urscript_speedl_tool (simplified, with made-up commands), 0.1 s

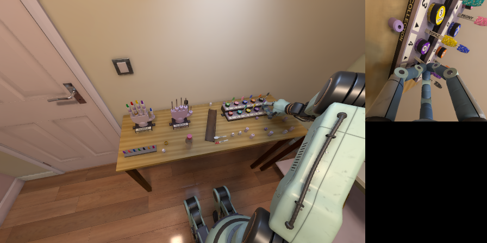R 521 548 578, -23 59 77, -3 -80 60, 0, tips 0 -7 147, 7 4 147, -7 4 148. Base. Camera 1301, 0 77 63, 100 0 0

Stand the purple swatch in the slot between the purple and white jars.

speedl(in_tool([0.010, -0.027, 0.000, 0.01, -0.17, -0.21]), a=5)
rq_move(255)
set_thumb([0.000, 0.000, 0.000])
set_index([0.000, 0.000, 0.000])
set_middle([0.000, 0.000, 0.000])
set_base([0.000, 0.000, 0.00])
